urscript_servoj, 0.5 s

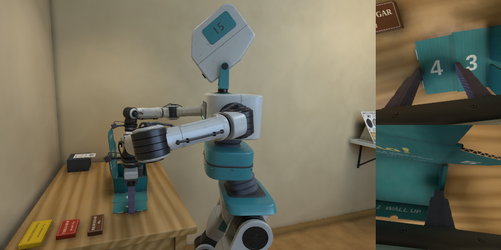R joints 80 36 -81 89 -98 93 -142, 511 -182 87, 1 0 -100, 24 -97 0, 0. L joints 83 38 -100 106 81 -74 84, 428 130 16, 2 -7 -100, 24 -97 8, 77. Torso joints 348. Base. Camera 211 947 468, 0 -99 -16, -100 -1 2
servoj([1.4009, 0.6244, -1.4115, 1.5459, -1.7155, 1.6196, -2.4731]) # right
rq_move(255) # right
servoj([1.4469, 0.6640, -1.7372, 1.8537, 1.4165, -1.2909, 1.4586]) # left
rq_move(102) # left
set_torso([0.348])
set_base([0.000, 0.000, 0.0000])

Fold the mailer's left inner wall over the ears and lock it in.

servoj([1.3932, 0.6258, -1.4177, 1.5402, -1.7204, 1.6136, -2.4792]) # right
servoj([1.4868, 0.6739, -1.7241, 1.8749, 1.4553, -1.3012, 1.4614]) # left
rq_move(103) # left
set_torso([0.346])
set_base([0.000, 0.000, 0.0003])
